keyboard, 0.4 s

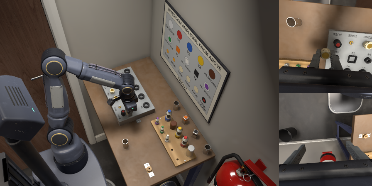R 87 1002 215, 0 100 1, -41 -1 91, 110. L -56 1103 715, 1 100 0, -41 0 91, 25. Camera 1224, 0 80 60, 100 0 0

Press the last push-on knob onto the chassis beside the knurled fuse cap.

L> a43 f3 w61 x25
